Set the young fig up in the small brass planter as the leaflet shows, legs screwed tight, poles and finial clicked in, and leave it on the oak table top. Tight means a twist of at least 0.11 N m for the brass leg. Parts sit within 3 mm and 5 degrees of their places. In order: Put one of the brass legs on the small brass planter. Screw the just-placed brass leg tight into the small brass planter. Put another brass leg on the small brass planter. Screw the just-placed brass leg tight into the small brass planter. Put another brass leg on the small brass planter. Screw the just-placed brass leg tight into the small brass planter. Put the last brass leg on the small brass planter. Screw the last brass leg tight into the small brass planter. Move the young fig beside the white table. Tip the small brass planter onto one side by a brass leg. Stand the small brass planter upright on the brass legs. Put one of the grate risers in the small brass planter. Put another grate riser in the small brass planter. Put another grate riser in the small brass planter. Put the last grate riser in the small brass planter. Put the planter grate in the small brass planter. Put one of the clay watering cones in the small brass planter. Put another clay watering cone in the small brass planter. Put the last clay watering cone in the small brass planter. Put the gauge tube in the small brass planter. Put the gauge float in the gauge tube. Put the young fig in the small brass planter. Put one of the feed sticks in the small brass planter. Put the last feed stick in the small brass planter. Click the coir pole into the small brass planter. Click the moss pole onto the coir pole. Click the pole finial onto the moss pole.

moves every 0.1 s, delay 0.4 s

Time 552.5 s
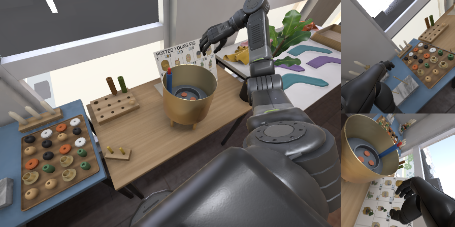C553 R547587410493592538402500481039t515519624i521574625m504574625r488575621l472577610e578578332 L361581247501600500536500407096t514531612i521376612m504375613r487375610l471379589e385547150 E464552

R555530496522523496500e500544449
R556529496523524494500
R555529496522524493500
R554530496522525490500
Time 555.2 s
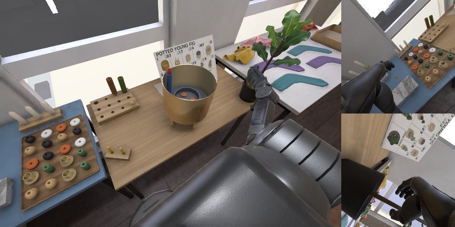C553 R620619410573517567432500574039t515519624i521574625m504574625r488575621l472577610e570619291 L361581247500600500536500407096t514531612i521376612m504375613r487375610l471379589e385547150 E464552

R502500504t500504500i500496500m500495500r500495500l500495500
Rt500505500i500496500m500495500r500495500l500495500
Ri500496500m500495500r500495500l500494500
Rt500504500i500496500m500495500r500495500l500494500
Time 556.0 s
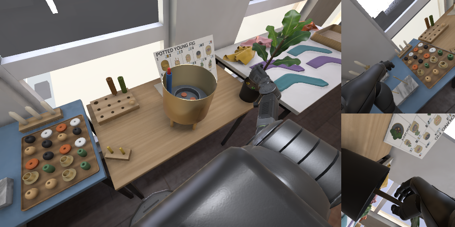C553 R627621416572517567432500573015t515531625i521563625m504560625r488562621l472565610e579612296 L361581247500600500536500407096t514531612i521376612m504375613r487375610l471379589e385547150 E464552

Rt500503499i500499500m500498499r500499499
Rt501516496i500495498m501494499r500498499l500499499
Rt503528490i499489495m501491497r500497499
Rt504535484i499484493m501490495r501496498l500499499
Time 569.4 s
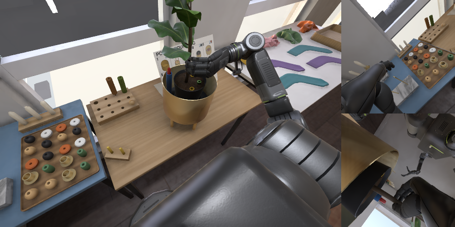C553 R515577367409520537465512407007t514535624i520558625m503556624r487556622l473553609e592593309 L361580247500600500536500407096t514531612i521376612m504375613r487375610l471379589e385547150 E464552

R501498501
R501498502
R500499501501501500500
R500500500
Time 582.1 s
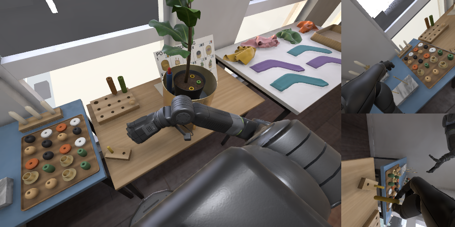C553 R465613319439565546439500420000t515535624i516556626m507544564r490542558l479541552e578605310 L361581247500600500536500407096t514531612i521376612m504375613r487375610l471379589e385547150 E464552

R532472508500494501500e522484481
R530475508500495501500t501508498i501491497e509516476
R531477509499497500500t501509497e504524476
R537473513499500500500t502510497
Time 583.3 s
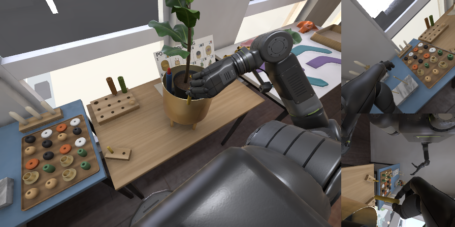C553 R517572337440564548438500422000t515535624i516556626m507545563r490543556l478542551e604586298 L361581247500600500536500407096t514531612i521376612m504375613r487375610l471379589e385547150 E464552

R497517519501506500500
R499513507
hold
hold
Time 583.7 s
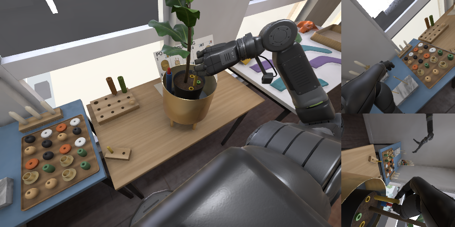C553 R520573357455565561419500441000t515535624i516556626m507545563r490543556l478542551e606581300 L361581247500600500536500407096t514531612i521376612m504375613r487375610l471379589e385547150 E464552

R499500501
hold
R499501501499500500500
R499501502499500501500
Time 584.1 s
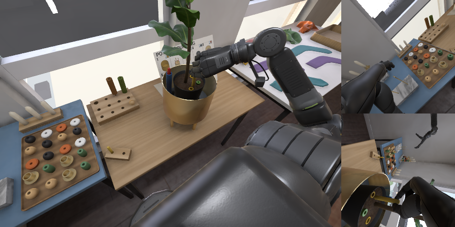C553 R520576358456564563418500442000t515535624i516556626m507545563r490543556l478542551e605583299 L361581247500600500536500407096t514531612i521376612m504375613r487375610l471379589e385547150 E464552

R499502502498500501500
R498503502497500502500
R497503503496500502500
R498503503497500502500
R499502502498500501500
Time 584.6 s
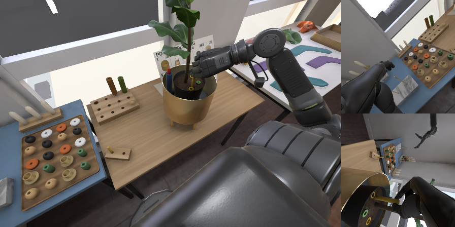C553 R520577358455564562418499443000t515535624i516556626m507545563r490543556l478542551e605583299 L361581247500600500536500407096t514531612i521376612m504375613r487375610l471379589e385547150 E464552

hold
hold
R499499501
hold
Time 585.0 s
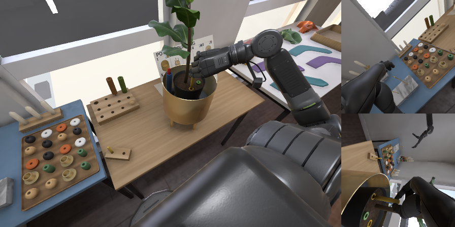C553 R519578359454566559418494443000t515535624i516556626m507545563r490543556l478542551e605583299 L361581247500600500536500407096t514531612i521376612m504375613r487375610l471379589e385547150 E464552

hold
R499500500
R499501500500500499500
R499503501
R499505501
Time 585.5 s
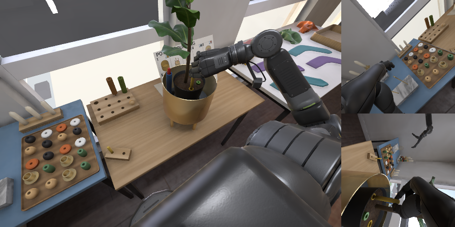C553 R519578359454566559418494443000t515535624i516556626m507545563r490543556l478542551e605584299 L361581247500600500536500407096t514531612i521376612m504375613r487375610l471379589e385547150 E464552

R499506501
R499506501
R500505501
R500505501
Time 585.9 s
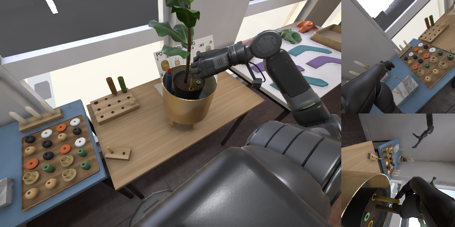C553 R519579359454566559418494443000t515535624i516556626m507545563r490543556l478542551e605584299 L361581247500600500536500407096t514531612i521376612m504375613r487375610l471379589e385547150 E464552

R499505501
R499506501
R499506501t502509498
R500505501
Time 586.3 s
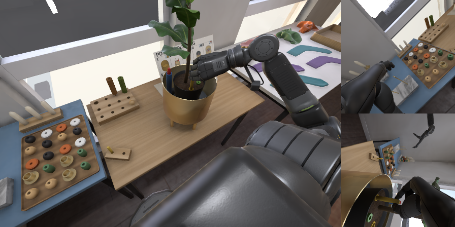C553 R519582359454566559418495443000t515535624i516556626m507545563r490543556l478542551e605585298 L361581247500600500536500407096t514531612i521376612m504375613r487375610l471379589e385547150 E464552

R500505501
R499505501t502508497i501492497
R499505501t502507498i501493498
R499505501i501494498m500500501r500499501l500500501
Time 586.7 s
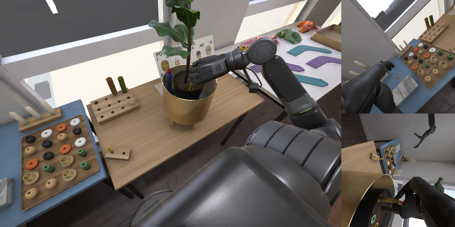C553 R519584359454566559418494443000t515535624i516556626m507545563r490543556l478542551e605586297 L361581247500600500536500407096t514531612i521376612m504375613r487375610l471379589e385547150 E464552

R500505501t502509497i501492497
R500505501
R499505501
R499505501t502511497i502489496
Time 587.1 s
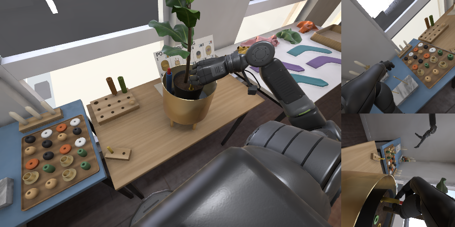C553 R519586358454566559418495443001t515535624i516556626m507545563r490543556l478542551e604587296 L361581247500600500536500407096t514531612i521376612m504375613r487375610l471379589e385547150 E464552

R499506501t502513496i502487495m500500499r499501499l500500499
R499506501
R500505501
R500504501
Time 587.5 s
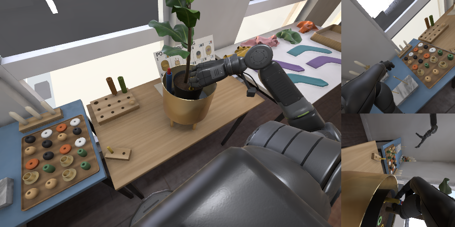C553 R519588359454566559418495443000t515535624i516556625m507545564r490542557l478542552e604588295 L361581247500600500536500407096t514531612i521376612m504375613r487375610l471379589e385547150 E464552

hold
R499501501
hold
hold
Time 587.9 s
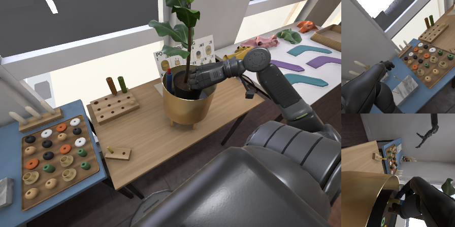C553 R519591359454566559418494443000t515535624i516556625m507545563r489543556l478542551e604589294 L361581247500600500536500407096t514531612i521376612m504375613r487375610l471379589e385547150 E464552

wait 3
R499500501
hold
hold
R499499500t502511497i502489497
Rt501505499i501496499
R499499501t500499500i500500499
R499498501i500501500
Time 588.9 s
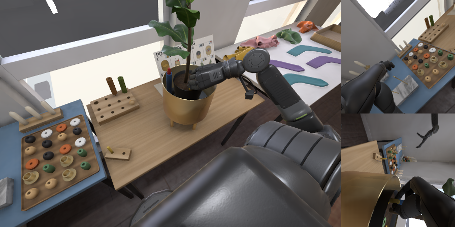C553 R519591359454566559418495443000t515535624i516555625m507545563r489543556l478542551e604589294 L361581247500600500536500407096t514531612i521376612m504375613r487375610l471379589e385547150 E464552

R499491501t500499500i499502500e503493505
R498483499t500498500i499502500
R493479491t500496500i499505500m500500501
R485481480500498500500t500492500i499509500m500500502r500500503l500499501
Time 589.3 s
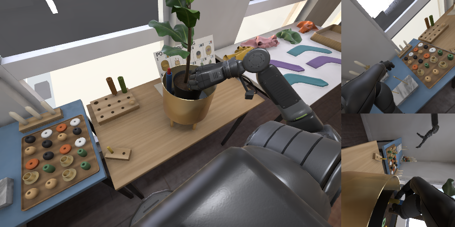C553 R519591358454566559418495443002t515534624i516557625m507545563r489543556l478542551e604589294 L361581247500600500536500407096t514531612i521376612m504375613r487375610l471379589e385547150 E464552

R472494469500495500500t500493500m500499507r500498506l501498505
R460506462501493500500t501496500m500499504r501496505l501499504
R452516462501490500500t501500500m500498505r500498505l501498504e500489513
R451521467502489500500t500502500m500499504r500499504l501498503e498481523
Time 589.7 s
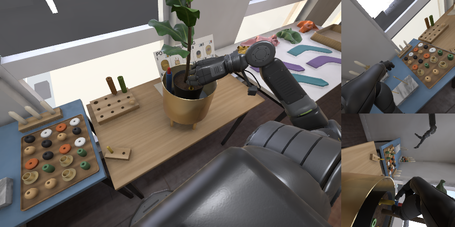C553 R516583354454566559419495442010t515528624i515562626m507545564r489543557l478541551e605585296 L361580247500600500536500407096t514531612i521376612m504375613r487375610l471379589e385547150 E464552

R456522475502490500500m500499504r500501503l501499503e498474529
R462520482501492501500r500500502e494471532
R467518486500493501500m499501502e486489528
R466520487500495501500l500501501e471529519
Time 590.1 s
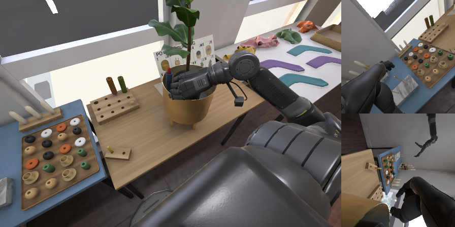C553 R500587340448566554425496434014t515525624i515567626m507543570r490540563l478539556e605583300 L361581247500600500536500407096t514531612i521376612m504375613r487375610l471379589e385547150 E464552

R460523487501496501500e458556512
R455524486501497500500e450557509
R450528485e444553504
R445532485500501500500e440552497
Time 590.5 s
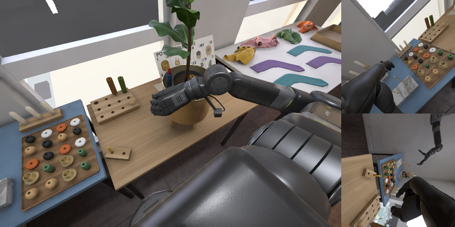C553 R482597331442565549433497426013t515527624i515567626m506543573r490540566l479539559e599579314 L361581247500600500536500407096t514531612i521376612m504375613r487375610l471379589e385547150 E464552

R444534485500502500500e440547490
R445534485501503499500e442540484
R447537485501503499500e446533480
R450539485e453527478
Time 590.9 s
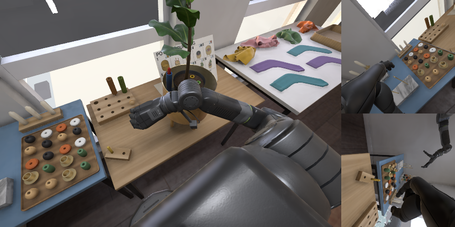C553 R462608325441564549435498424013t515527624i515567626m506543574r490540566l479539559e576602315 L361581247500600500536500407096t514531612i521376612m504375613r487375610l471379589e385547150 E464552

R458543487500501500500
R467543489500500500500
R483536494
R495525499
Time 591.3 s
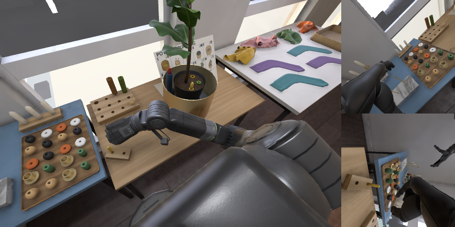C553 R440623318444565551432499426013t515527624i515567626m506543574r490540566l479539559e554616308 L361581247500600500536500407096t514531612i521376612m504375613r487375610l471379589e386547150 E464552

R501514501
R502505501
hold
hold
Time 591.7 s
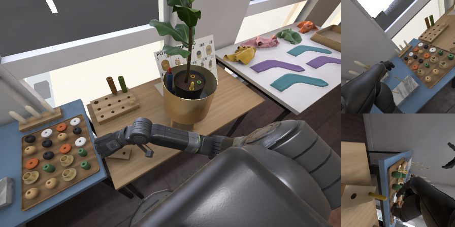C553 R430638315444565552432500426013t515527624i515567626m506543574r490540566l479539559e547620303 L361581247501600500536500407096t514531612i521376612m504375613r487375610l471379589e386547150 E464552

hold
hold
hold
R502500501
hold
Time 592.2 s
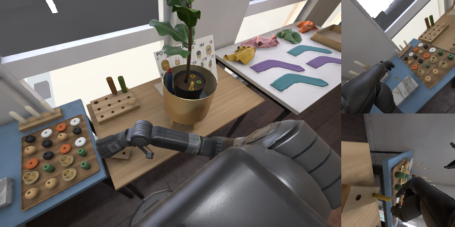C553 R430639315444565552432500426013t515527624i515567626m506543574r490540566l479539559e548620302 L361581247501600500536500407096t514531612i521376612m504375613r487375610l471379589e386547150 E464552

hold
R500500501t500501500i500498500
R500506501t500505500i500494500
R500512500500500499500
R501515500t500505500i501493500
R500513500t500504500i501493500
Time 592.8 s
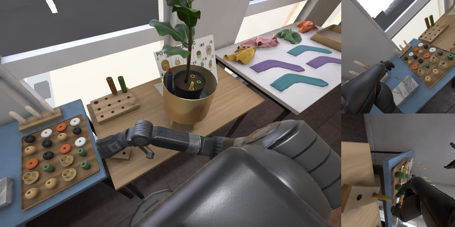C553 R431639315444565552432500426013t515527624i515567626m506543574r490540566l479539559e548620302 L361581247500600500536500407096t514531612i521376612m504375613r487375610l471379589e386547150 E464552

R501509500t500504500
Rt500504500
Rt500505499i501494498
Rt501508497i502490496m500500497r500500497l500500498
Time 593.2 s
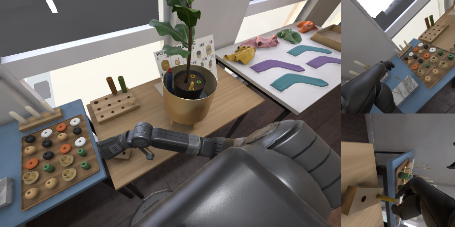C553 R431644315444565552432500427004t515532624i516560626m506543574r490540566l479539559e548621302 L361581247500600500536500407096t514531612i521376612m504375613r487375610l471379589e386547150 E464552

Rt501503498i501495498
R500498501t500502500i500497500m501500497r500500497l501500497
R500491501t500501500i500498500m501500497r500501498
R500481502t500498501i499505501m500500503r500500503l500500503
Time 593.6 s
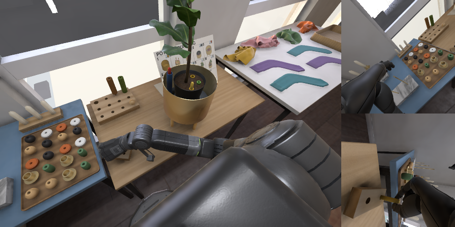C553 R431646315444565552432500426000t515536624i516555625m506543574r490540566l479539559e549621301 L361581247500600500536500407096t514531612i521376612m504375613r487375610l471379589e386547150 E464552

R503470503t500501500i500502500e497498504
R509463503t500499501i499504501r500500502l500500502
R519459505499499499500r500500501l500500501
R517472506m500500501
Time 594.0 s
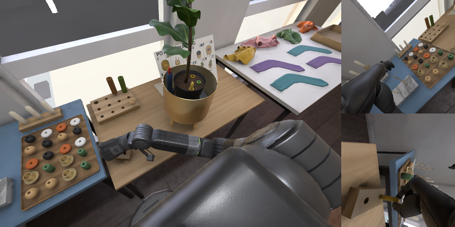C553 R431643315444565552432500426000t515538624i517551625m507543570r490540562l479539556e548620302 L361581247500600500536500407096t514531612i521376612m504375613r487375610l471379589e386547150 E464552

R509488504500499500500
hold
R500500500
R500500501i500501500
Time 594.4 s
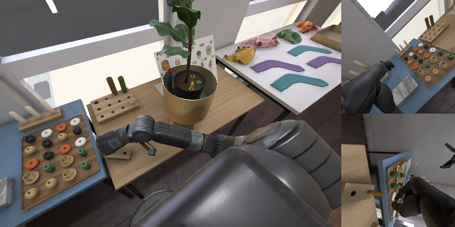C553 R435630316444566551433500426000t515537624i516556626m506543574r490540565l479539559e550619305 L361581247501600500536500407096t514531612i521376612m504375613r487375610l471379589e386547150 E464552

R500502500t500494500i499506500
R499505499t500489500i499511500
R497510496500501501500
R495515494
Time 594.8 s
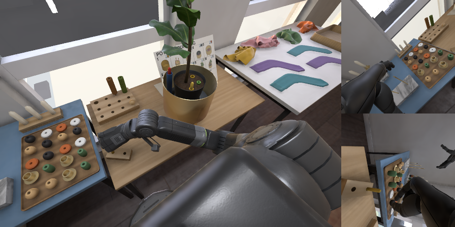C553 R436627317444565551433500426000t515537625i516556626m506543574r490540566l478539560e551617307 L361581247500600500536500407096t514531612i521376612m504375613r487375610l471379589e386547150 E464552

R494518493500501501500
R494519493
R496518495
R499514498
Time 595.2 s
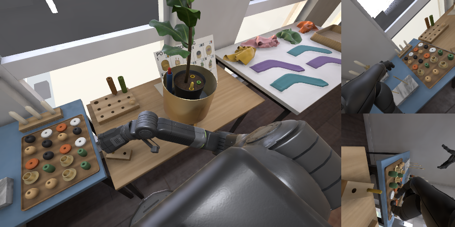C553 R435630315444565551433500426012t515527625i515566626m506543575r490540566l478539560e551619304 L361581247500600500536500407096t514531612i521376612m504375613r487375610l471379589e386547150 E464552

R500513501
R500514502
R500515502
R500515502
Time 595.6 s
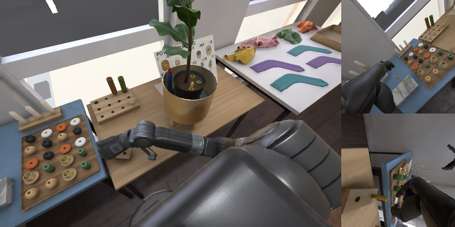C553 R433637313444565552432500427014t515526625i515567626m506543575r490540566l478539560e550620302 L361581247501600500536500407096t514531612i521376612m504375613r487375610l471379589e386547150 E464552

R500511502
hold
hold
hold
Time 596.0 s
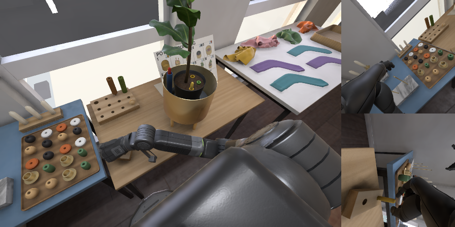C553 R433644313444565552432500427014t515526625i515567626m506543575r490540566l478539560e551621301 L361581247500600500536500407096t514531612i521376612m504375613r487375610l471379589e386547150 E464552

hold
hold
R500499501
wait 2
Rt500503500i500498500
Rt500506500i500494500
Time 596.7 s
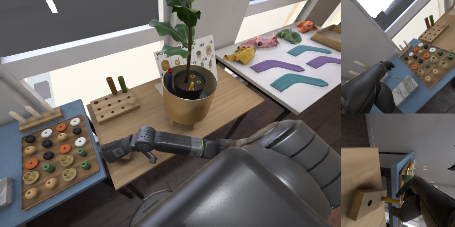C553 R433646313444565552432500427014t515526625i515567626m506543575r490540566l478539560e551621301 L361581247500600500536500407096t514531612i521376612m504375613r487375610l471379589e386547150 E464552

Rt500506500
Rt500505500i501493500
Rt500505500i501494500
Rt500505500
Rt500505498i500495498m500500499l501500499
Rt501509497i502490496m500500497r500500497l501500497
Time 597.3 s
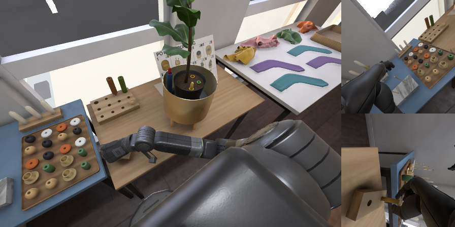C553 R433646313444565552432500427004t515532625i516561626m506543574r490540566l478539560e551621301 L361581247500600500536500407096t514531612i521376612m504375613r487375610l471379589e386547150 E464552

hold
Rt501511496i502489496m500500497r500500497l501500497
Rt501512496i502488496m500500497r500500497l501500497
Rm500500497r500500497
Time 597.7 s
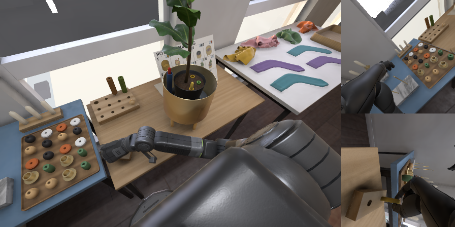C553 R433646313444565552432500427000t515535624i516557626m506543574r490540566l479539559e551621301 L361581247500600500536500407096t514531612i521376612m504375613r487375610l471379589e386547150 E464552

Rm500500497r500500497l500500498
Ri501487495m500500497r500501497l500500498
Rm500500497l500501498
Rm500500497r500501498l500501498
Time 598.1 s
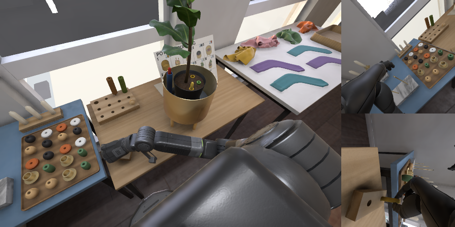C553 R433646313444565552432500427000t516536624i517557625m506544570r490540561l479539555e551621301 L361581247501600500536500407096t514531612i521376612m504375613r487375610l471379589e386547150 E464552

Rt501511497i502489496m500500497
R500496500t500506498i501493497r500501498l500501499
R500493500t500505498i501495498m500501499r499502499
R501488501m500501500l500501500
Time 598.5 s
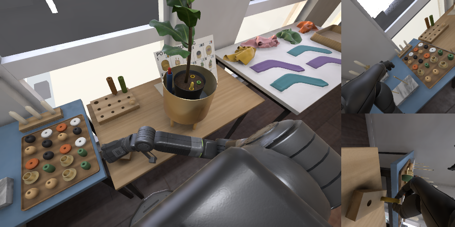C553 R433646313444565552432500427000t515536624i516556625m506544566r490540558l479540552e551621301 L361581247500600500536500407096t514531612i521376612m504375613r487375610l471379589e386547150 E464552

R501485501t501505499m500500501r500501501l500500501e498501498
R501483500r500500501e497501498
R501483499500500500500
R501487500
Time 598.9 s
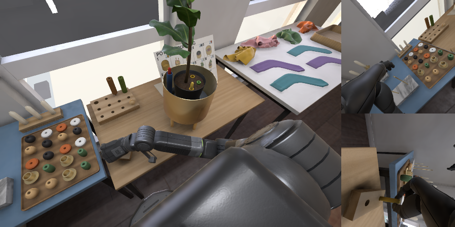C553 R433644313444565552432500427000t515535624i516557625m506544564r490542557l478541551e551621301 L361581247500600500536500407096t514531612i521376612m504375613r487375610l471379589e386547150 E464552

hold
hold
hold
hold
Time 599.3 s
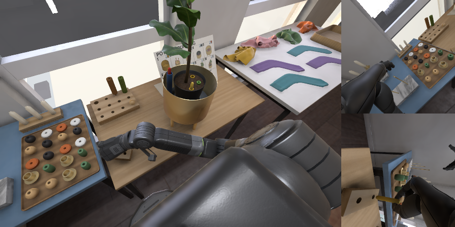C553 R433637313444564552432500426000t516535624i516557625m506544565r490542558l478541552e550621301 L361581247500600500536500407096t514531612i521376612m504375613r487375610l471379589e386547150 E464552

R501491501
R503481502
R508469504500499500500
R514461505499498499500
R525454507499497499500
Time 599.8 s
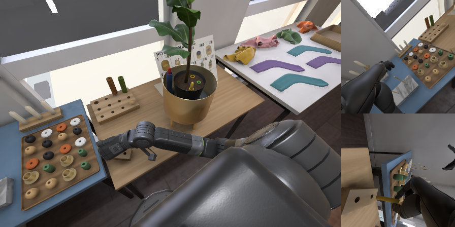C553 R433636313444565552432500427000t516535624i516557625m506544565r490542558l478541552e550621301 L361581247500600500536500407096t514531612i521376612m504375613r487375610l471379589e386547150 E464552

R537451510499496499500t500507498i501493498e521480527
R546454511498493498500t500509497i501492497m500501499r500501499e531474528
R550458511498492497500t501510497i502490497l500501499
R553460512498490497500t501511496i502489496
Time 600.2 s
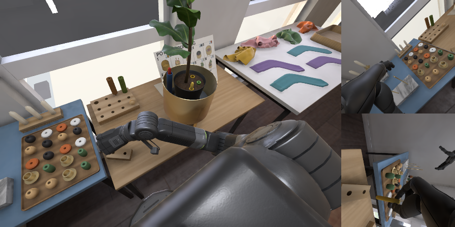C553 R439620314443565550434500425000t516535624i516557625m506544565r490542558l478541552e552616309 L361581247501600500536500407096t514531612i521376612m504375613r487375610l471379589e386547150 E464552

R555463512497489497500t501512496i502487496m500500499r500500499
R557465513497488496500t502513496i502487495e552454510
R557466514497488496500e549456501
R558467514498488496500e546458495
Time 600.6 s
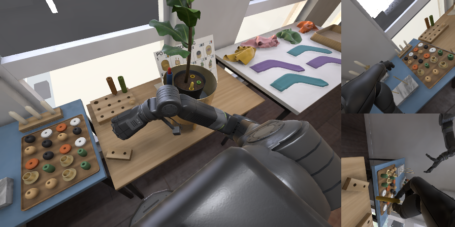C553 R456604318440567544441500419000t515536624i517557625m506545564r490543557l478542552e562607317 L361581247500600500536500407096t514531612i521376612m504375613r487375610l471379589e385547150 E464552

R557469515498488496500e540464490
R557470516498489496500e529476487
R557470519498491497500
R556473522498494497500
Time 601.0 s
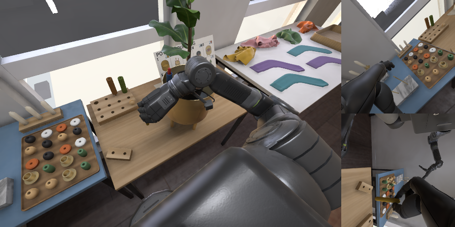C553 R482588323438572530457500410000t515536624i517556625m506545563r490543556l478542551e588585321 L361581247501600500536500407096t514531612i521376612m504375613r487375610l471379589e385547150 E464552

R555475528
R551478535500503499500
R545482543500509500500
R534489552500514501500e504493500
